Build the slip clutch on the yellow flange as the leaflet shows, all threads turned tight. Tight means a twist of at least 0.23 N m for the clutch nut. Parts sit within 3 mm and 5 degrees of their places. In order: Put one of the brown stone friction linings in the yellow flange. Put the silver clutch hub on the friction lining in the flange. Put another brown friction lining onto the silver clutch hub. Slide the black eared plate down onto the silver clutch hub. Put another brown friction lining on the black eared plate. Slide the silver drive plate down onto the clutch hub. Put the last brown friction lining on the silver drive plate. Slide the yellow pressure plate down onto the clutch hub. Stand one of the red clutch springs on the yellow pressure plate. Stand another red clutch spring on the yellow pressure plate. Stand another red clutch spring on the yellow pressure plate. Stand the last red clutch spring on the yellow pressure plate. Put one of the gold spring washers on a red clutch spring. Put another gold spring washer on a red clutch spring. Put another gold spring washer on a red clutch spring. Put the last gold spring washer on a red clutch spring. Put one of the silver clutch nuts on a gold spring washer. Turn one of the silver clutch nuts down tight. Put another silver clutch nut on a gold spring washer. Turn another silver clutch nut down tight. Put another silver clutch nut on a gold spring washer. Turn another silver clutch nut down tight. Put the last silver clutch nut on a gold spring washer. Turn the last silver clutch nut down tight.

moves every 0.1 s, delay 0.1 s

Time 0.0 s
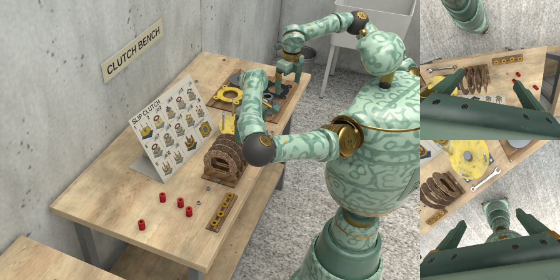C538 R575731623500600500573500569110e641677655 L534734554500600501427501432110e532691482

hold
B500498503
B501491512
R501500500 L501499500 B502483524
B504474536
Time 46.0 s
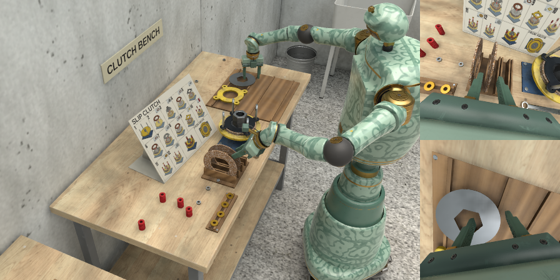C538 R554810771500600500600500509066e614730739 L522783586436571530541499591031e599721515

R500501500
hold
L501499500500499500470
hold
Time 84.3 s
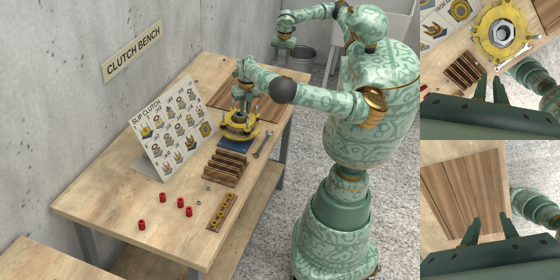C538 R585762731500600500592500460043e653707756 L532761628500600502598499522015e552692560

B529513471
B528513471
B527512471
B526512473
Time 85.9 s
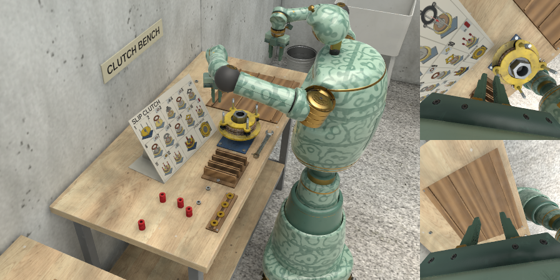C538 R579762739500600500582500442043e651707749 L506761648501600502600499502015e514692577

hold
hold
hold
L499500497500497500524
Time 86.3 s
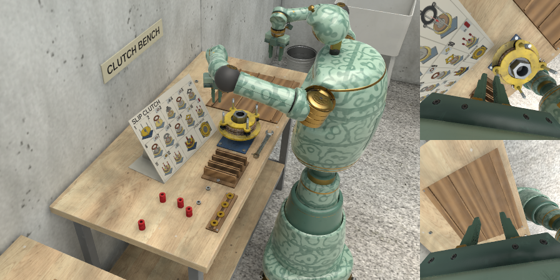C538 R579762739500600500582500442043e651707749 L506761648501600502600499502015e514692577

L497500493500494500500
L493500486500489500500
L490500480500483500500
L486503473500476500500
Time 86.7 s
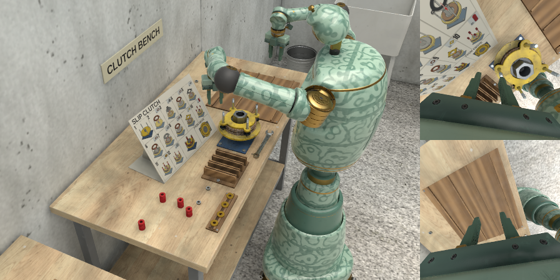C538 R579762739500600500582500442043e651707749 L503762643501600502598499518039e514691572

L483506468500469500500e500494474
L479510462500464500500e501493472
L477514458500460500500
L477516456500459500500e499507468
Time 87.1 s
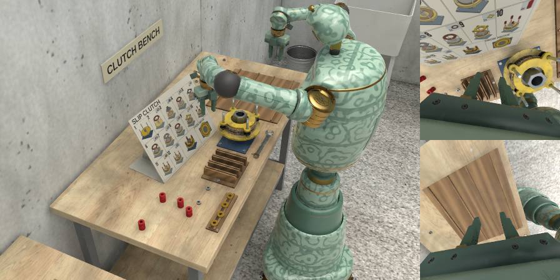C538 R579762739500600500582500442043e651707749 L494766628500600502577499564039e513689560

L477517456500458500500e499513466
L476517456499458500500e500516467
L476516457499458500500e501519468
L477517456500458500500e502519470
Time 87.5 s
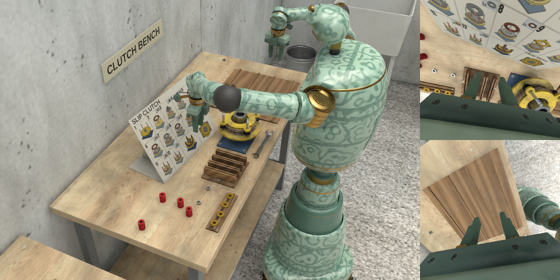C538 R579762739500600500582500442043e651708749 L484773609500600502525498597039e513696546

L476517456500458500500e504516472
L476517456499458500500e504515476
L477517456499458500500e505514479
L476516456500458501500e506515479
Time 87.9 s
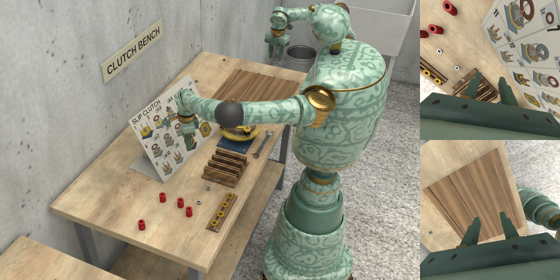C538 R579762739500600500582500442043e651708749 L473781591500600502463499593039e515702535

L476516456500458501500
L476516456500458500500
L476517456500458500500e503516490
L477516458499459500500
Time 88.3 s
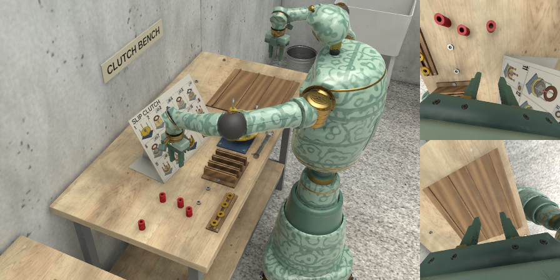C538 R579762739500600500582500442043e651708749 L463788572500600502416499554039e517709529

L478515459499461501500
L481513464500466501500
L484512469500471501500
L488513478500478500500
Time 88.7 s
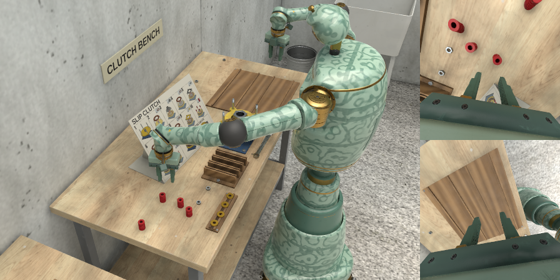C538 R579762739500600500582500442043e651708749 L454794556500600502400500505039e517714529

L491515485499485500500
L495515491499492500500
L498513496500497501500
L500508499500499501500
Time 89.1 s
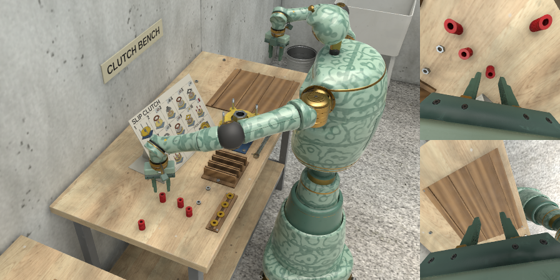C538 R579762739500600500582500442043e651708749 L451800552500600502400500490039e516718532

hold
hold
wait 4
L500504501
L500509502
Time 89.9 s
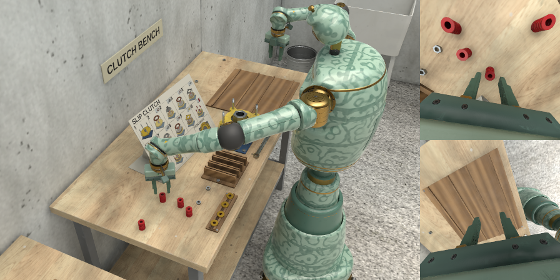C538 R579762739500600500582500442043e651708749 L451801552499600502401499490039e516719532

L500513502
L500514501
L500513500
L500510500
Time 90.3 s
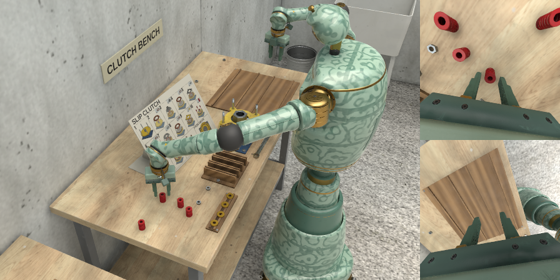C538 R579762739500600500582500442043e651708749 L451807553500600501401500490039e515722534

L500506500
hold
hold
L501499500500500500461
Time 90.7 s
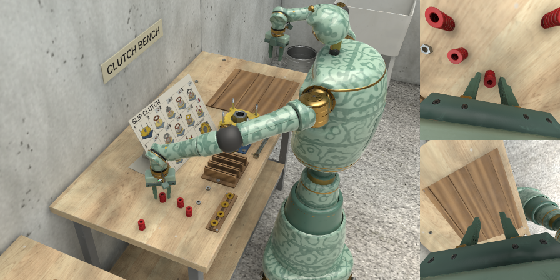C538 R579762739500600500582500442043e651708749 L451809553499600502401500490039e515724535

hold
hold
hold
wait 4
L500493500
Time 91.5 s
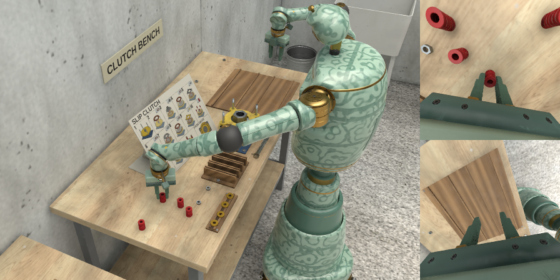C538 R579762739500600500582500442043e651708749 L451809553500600502401500490023e515724535

L501486500
L503473503
L506464507
L512461518
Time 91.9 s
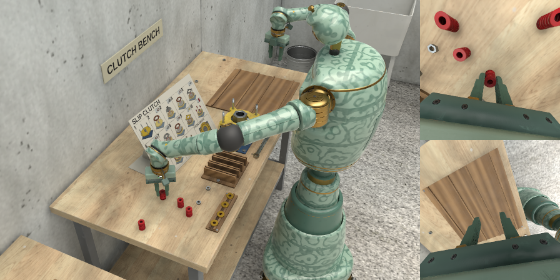C538 R579762739500600500582500442043e651708749 L452801554499600501401499490023e516717530

L520465529
L525472538
L528478543
L530482544e499484504
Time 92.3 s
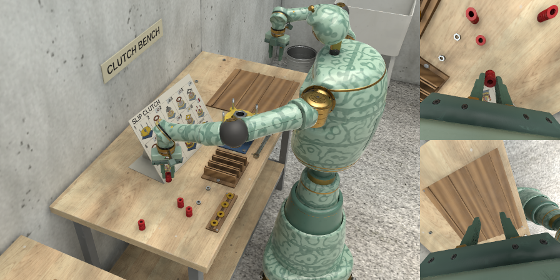C538 R579762739500600500582500442043e651708749 L460788566499600501401499490023e518709527

L530482544e497483509
L530482544e496483511
L530482544
L530483545
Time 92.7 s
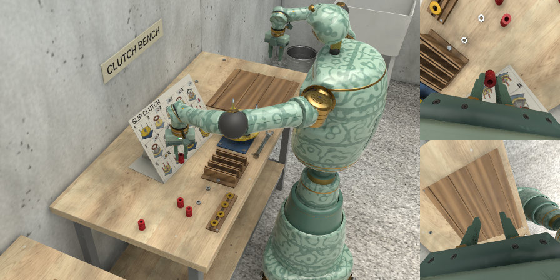C538 R579762739500600500582500442043e651707749 L473780584499600501401499490023e517702531

L529482545
L529482544
L529482543
L529482543e497481528
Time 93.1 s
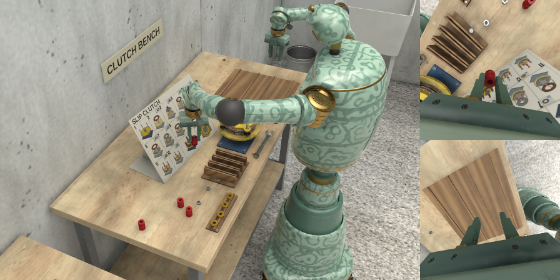C538 R579762739500600500582500442043e651707749 L486773603500600501400500490023e514696541

L530482543e498480532
L530482543
L529483543
L529487544501500500500
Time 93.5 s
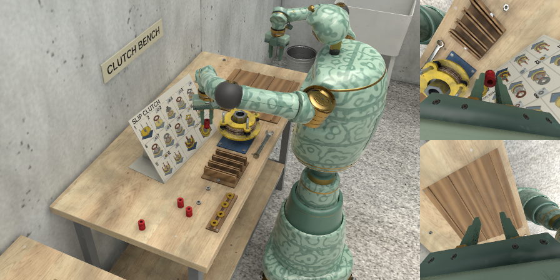C538 R579762739500600500582500442043e651707749 L499766621500600500400500490023e514688556

L529492544
L527498539
L522502533
L514505521
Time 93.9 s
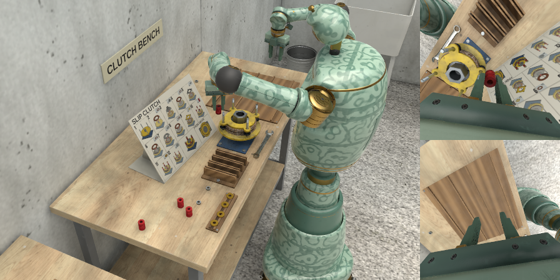C538 R579762739500600500582500442043e651707749 L511763639500600501400500490023e515686571

L507506511
L503504503
hold
hold
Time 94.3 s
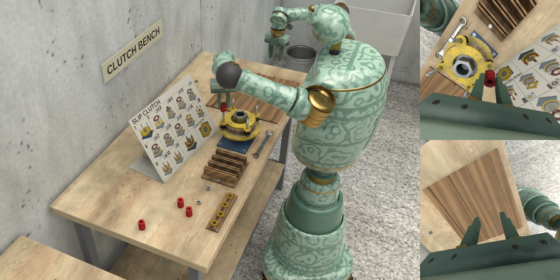C538 R579762739500600500582500442043e651707749 L513765643500600501400500490023e515687574

hold
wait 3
L501503501
L501506502
L501507501e500502504
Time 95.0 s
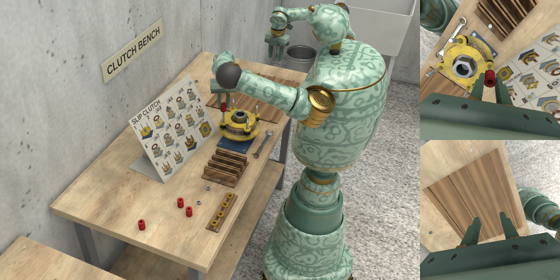C538 R579762739500600500582500442043e651708749 L514766643501600501400501490023e515688575

L500507500500501500500e500501502
L501513500
L501519500
L500524499
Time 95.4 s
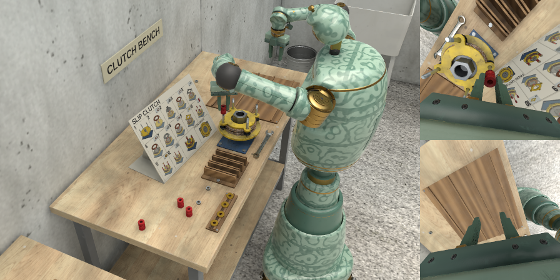C538 R579762739500600500582500442043e651707749 L514771644501600501400501491023e514690576

L500524499
L501519499
L501512500500500500511
L500505500
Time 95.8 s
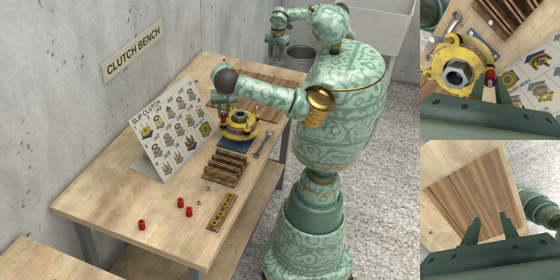C538 R579762739500600500582500442043e651707749 L514780644501600501400501491023e513696577

hold
hold
hold
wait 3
L500494500
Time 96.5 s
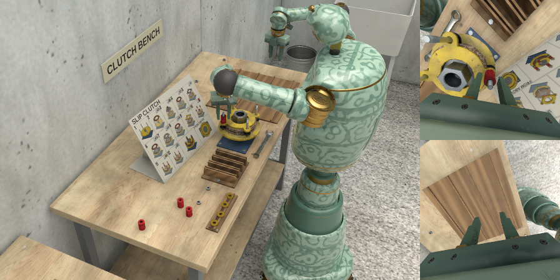C538 R579762739500600500582500442043e651707749 L514781644501600501400501491034e513696577

L500486500
L500474499
L500467497500500500505
L497469488
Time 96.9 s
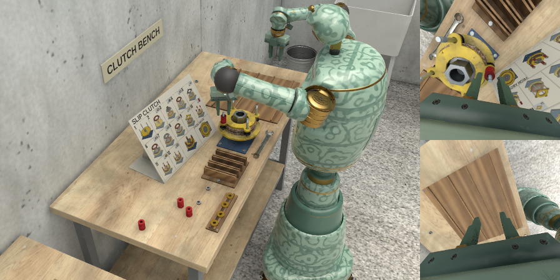C538 R579762739500600500582500442043e651707749 L513772643501600501400501491036e514690575

L494477477
L489484463
L486490453
L484498447e503498449
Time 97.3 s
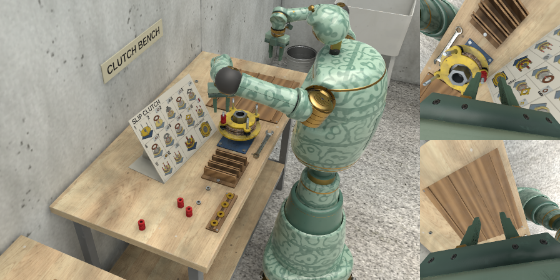C538 R579762739500600500582500442043e651707749 L509764629500600501400500491039e514686560

L485507447
L485514448
L485518448
L485519449
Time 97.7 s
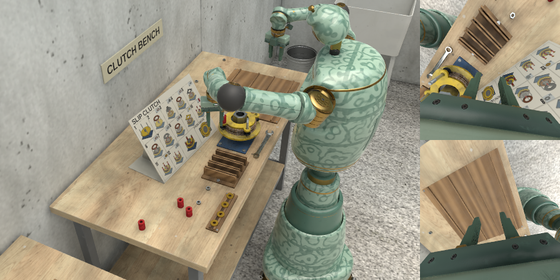C538 R579762739500600500582500442043e651708749 L502769608500600501400500491039e516691539

L484519448e511526455
L485518448e514527457
L485518448
L485518449
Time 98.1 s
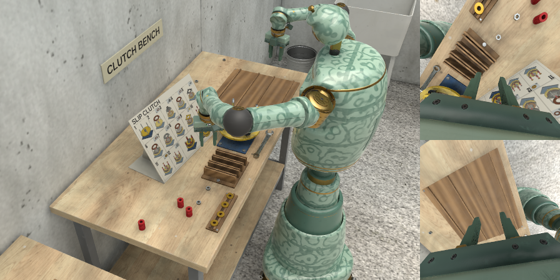C538 R579762739500600500582500442043e651708749 L495777586500600502400500491039e522701521

L484518449e519521467
L484518449e522521471
L485518449500499500500e520516475
L485518449
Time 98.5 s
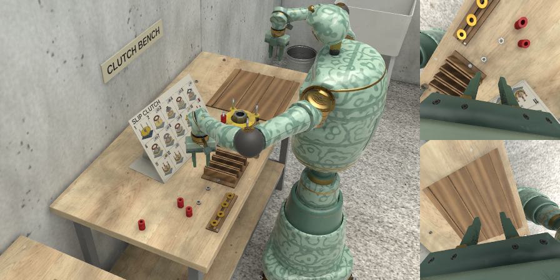C538 R579762739500600500582500442043e651708749 L488785564500600502400500491039e531709508

L485518449
L485518449
L485518451
L487519457
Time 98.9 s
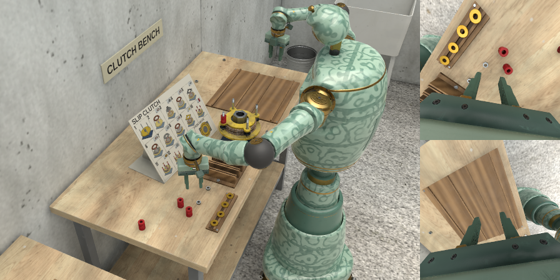C538 R579762739500600500582500442043e651708749 L481793542500600502400500490039e537713502

L490520467
L494518482
L497515493
L500508499
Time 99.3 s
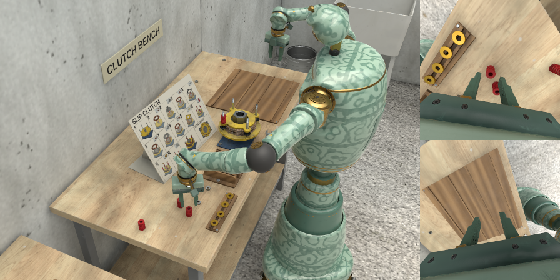C538 R579762739500600500582500442043e651708749 L478801533500600502401500490039e537716503

hold
L501500501
hold
L500500500
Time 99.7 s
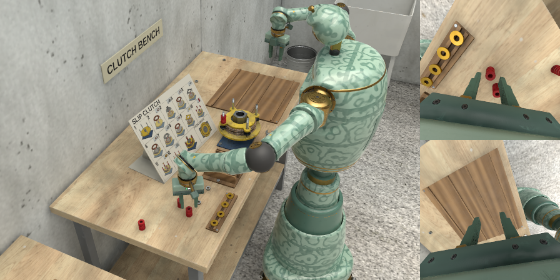C538 R579762739500600500582500442043e651708749 L478801533500600502401500490039e537716503

hold
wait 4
L500500501
hold
hold
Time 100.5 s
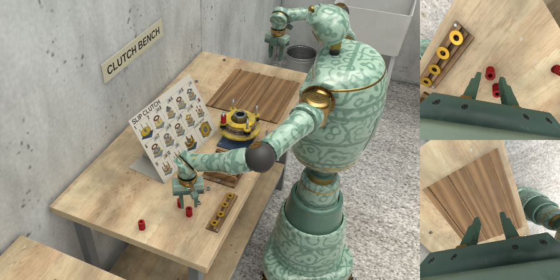C538 R579762739500600500582500442043e651708749 L478801534500600502401500490039e537716503

hold
L500504501
L500509501
L499512501499500501500
L499513501
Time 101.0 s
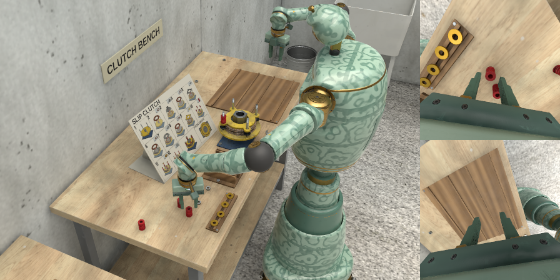C538 R579762739500600500582500442043e651708749 L478804534500600502401500490039e535716504

L500513500
L501510500
L501506500
hold
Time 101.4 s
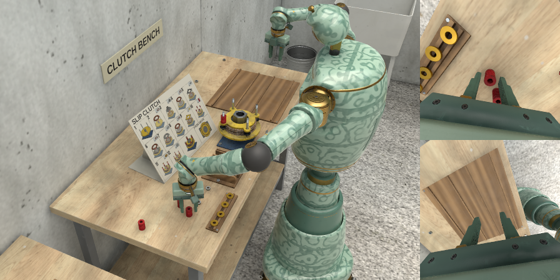C538 R579762739500600500582500442043e651708749 L477809534499600501401499490039e534718505

hold
L500499500500500500461
hold
hold
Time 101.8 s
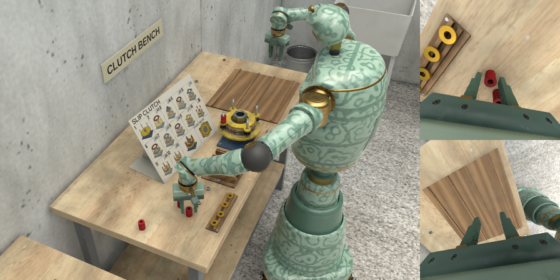C538 R579762739500600500582500442043e651708749 L477809534499600501401499490022e534718505

hold
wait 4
L500494500
L501487500
L502475503500501500500
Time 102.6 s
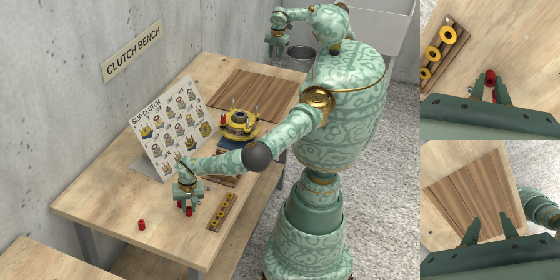C538 R579762739500600500582500442043e651708749 L477807534499600501401499490022e535717504

L504465507500502500500
L510463516500505500500
L516465526500508500500
L522473535500511499500
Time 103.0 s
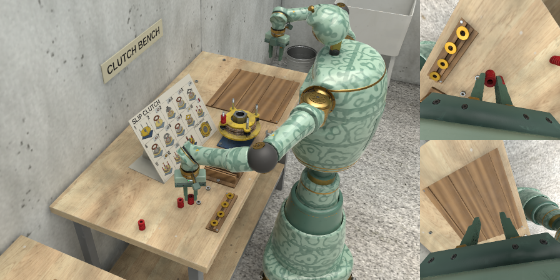C538 R579762739500600500582500442043e651708749 L481792540498600501400498497022e539714501

L525479542500512499500
L527483544500513499500e492493506
L527483545501514499500e490491508
L528483544501514499500
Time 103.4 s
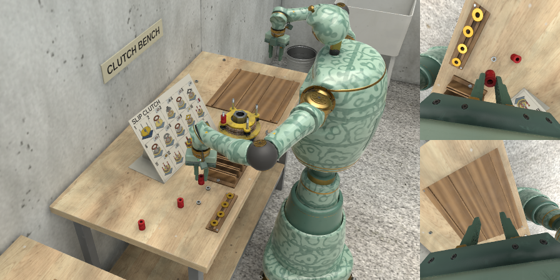C538 R579762739500600500582500442043e651707749 L492784558499600501401499516022e537712502

L528484544500514499500
L527483544500514500500
L527483544501513500500
L527483544501513499500
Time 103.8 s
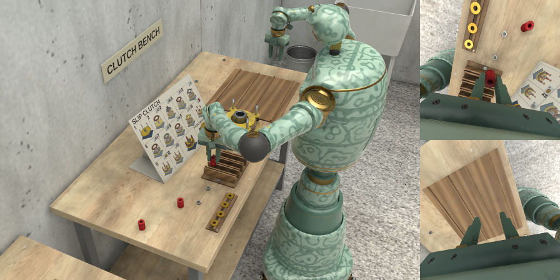C538 R579762739500600500582500442043e651708749 L504777576498600501406498535022e530708509

L527483544500513499500
L527483544500514499500e478481533
L527483544501514499500
L527483543501513499500
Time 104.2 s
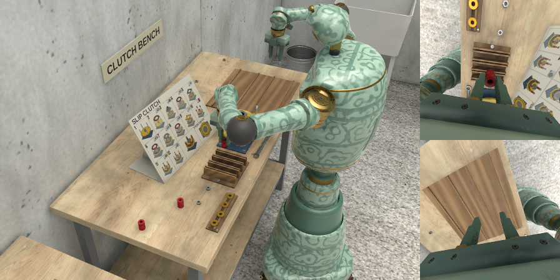C538 R579762739500600500582500442043e651708749 L516770595500600501415499553022e521701523

L528483543500513500500
L527484544500514500500
L526486544501514500500
L527491544501513499500
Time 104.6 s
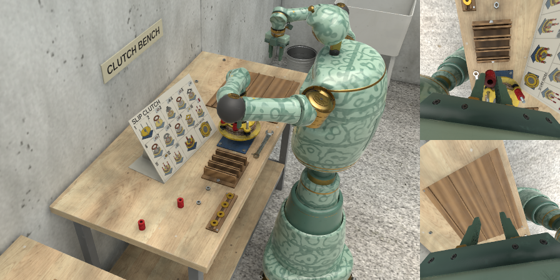C538 R579762739500600500582500442043e651708749 L528764613499600500428499569022e514694543

L527496543501513499500
L523501538501511500500
L518503530501509500500
L511505519501505499500
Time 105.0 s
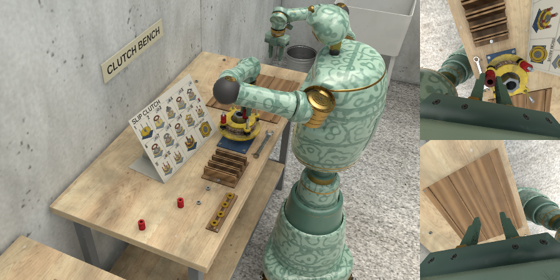C538 R579762739500600500582500442043e651708749 L538763629500600500440500580022e512692562

L506506509501503499500
L502504503
hold
hold
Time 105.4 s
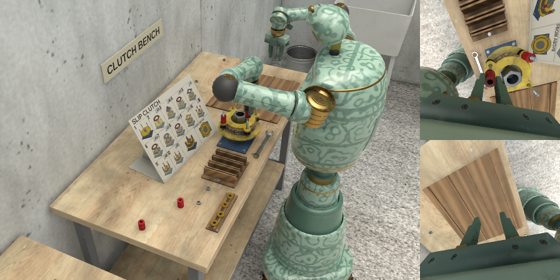C538 R579762739500600500582500442043e651708749 L539765631501600501442499582022e512694565

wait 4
L500503500
L501506500499500501500
L501508500
L500508500
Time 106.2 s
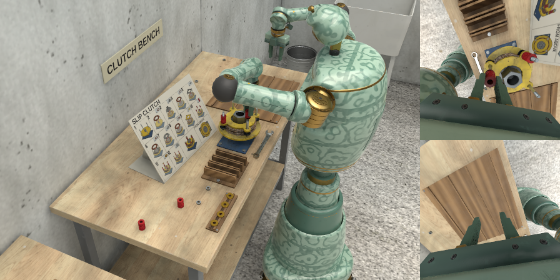C538 R579762739500600500582500442043e651708749 L539767632500600500442500581022e512695566

L500513499
L500518499
L501523500
L501525500
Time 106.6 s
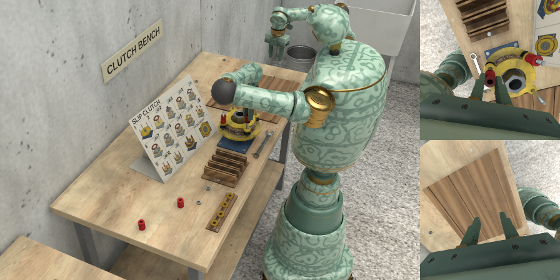C538 R579762739500600500582500442043e651708749 L539775632500600500442500581022e511700568

L500520499
L500512499501500500512
L500506500
hold
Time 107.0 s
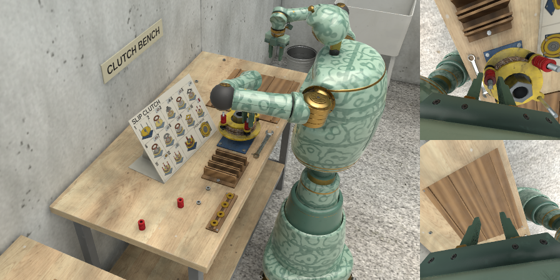C538 R579762739500600500582500442043e651708749 L539781632500600501442499581034e510705568

hold
hold
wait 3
L500493499
L500486499
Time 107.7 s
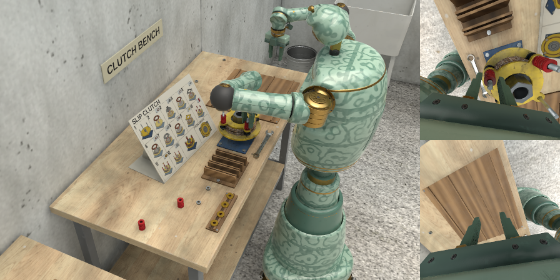C538 R579762739500600500582500442043e651708749 L539780632500600501442499581034e510704568

L500475500
L500468499500500500505
L495470492
L488477483
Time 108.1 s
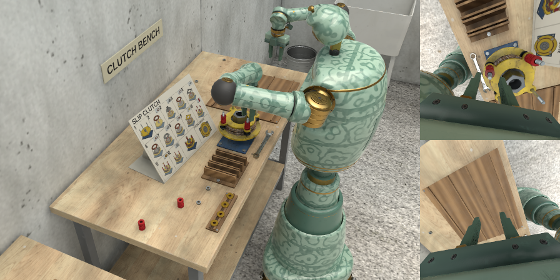C538 R579762739500600500582500442043e651708749 L538769630500600501442499582039e511696564

L478483472
L471488463
L468496458
L468504457
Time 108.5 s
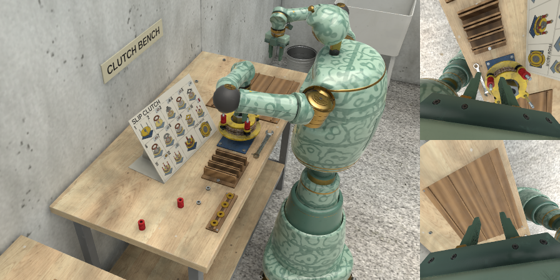C538 R579762739500600500582500442043e651708749 L527764616500600502442499582039e513696545

L468512457
L468517458
L468519459
L468519459
